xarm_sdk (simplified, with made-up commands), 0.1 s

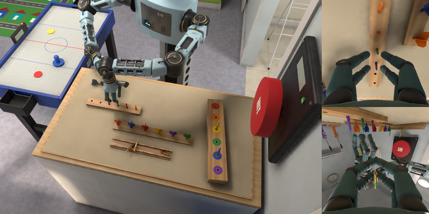R 449 -67 142, 34 94 8, -94 34 0, 0, tips 19 -5 130, 19 8 131, -19 10 131, -19 -11 131. L 535 33 89, 1 4 -100, 91 41 2, 23, tips 19 19 131, 19 -19 131, -19 -19 131, -19 19 131. Base. Camera 1066 700 1142, -48 -34 -81, -58 82 0
right.set_servo_cartesian([448.6, -67.2, 141.9, 0.1, 85.3, 70.2])
right.set_gripper_position(0)
right.move_thumb(18.7, -5.1, 130.4)
right.move_index(18.6, 7.9, 130.6)
right.move_middle(-18.6, 10.2, 131.0)
right.move_ring(-18.6, -10.9, 130.8)
left.set_servo_cartesian([535.4, 32.5, 88.9, 178.6, -1.9, 114.5])
left.set_gripper_position(173)
left.move_thumb(18.5, 19.5, 131.0)
left.move_index(18.6, -19.5, 131.1)
left.move_middle(-18.6, -19.2, 131.0)
left.move_ring(-18.6, 19.3, 130.9)
base.move(0.0, 0.0, 0.0)

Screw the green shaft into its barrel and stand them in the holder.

right.set_servo_cartesian([448.4, -66.9, 142.3, -0.6, 85.5, 69.5])
right.move_thumb(18.7, -2.6, 129.5)
right.move_index(18.6, 5.0, 129.1)
right.move_middle(-18.6, 4.4, 129.1)
right.move_ring(-18.6, -5.8, 129.0)
left.set_servo_cartesian([541.2, 24.9, 89.3, 178.0, -1.6, 114.0])
left.set_gripper_position(172)
left.move_thumb(18.5, 19.1, 131.0)
left.move_index(18.6, -19.6, 131.0)
left.move_middle(-18.6, -19.9, 131.0)
left.move_ring(-18.6, 20.0, 130.9)
